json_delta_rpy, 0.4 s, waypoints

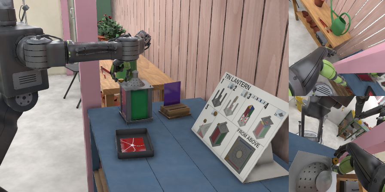R 488 -86 990, 0 1 -100, -74 67 1, 32, tips 15 23 125, 24 70 125, 6 70 126, -10 40 66, -22 40 59. L 328 325 1132, 31 -83 -46, -79 -50 37, 96, tips 15 12 123, 21 -106 124, 4 -106 125, -13 -107 122, -28 -104 102. Base. Camera -386 -1243 1427, 62 70 -34, 75 -66 0

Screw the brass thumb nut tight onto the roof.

{"right": {"position": {"x": 0.7, "y": 0.3, "z": -0.5}, "rotation": {"roll": -1.2, "pitch": -0.1, "yaw": 49.4}, "thumb": {"thumb_x": -0.1, "thumb_y": -0.1, "thumb_z": 0.0}, "index": {"index_x": 0.1, "index_y": -0.4, "index_z": 0.1}, "middle": {"middle_x": 0.0, "middle_y": 0.2, "middle_z": 0.1}, "ring": {"ring_x": 0.0, "ring_y": 0.0, "ring_z": -0.2}, "little": {"little_x": 0.1, "little_y": 0.1, "little_z": -0.2}}, "left": {"position": {"x": -0.3, "y": 0.3, "z": -0.6}}}
